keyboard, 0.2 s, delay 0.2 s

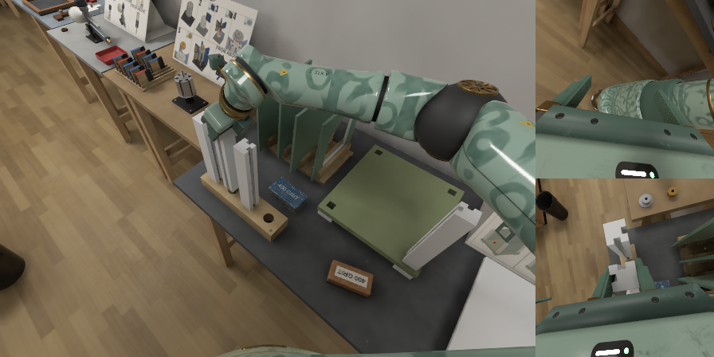R -107 408 454, -39 85 35, 67 0 74, 36. L -353 729 -14, 55 62 56, 83 -40 -38, 110. Base. Head -2 52. Camera 1475, 0 79 61, 100 0 0

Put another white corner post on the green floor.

R> d31 r14 w14 x10
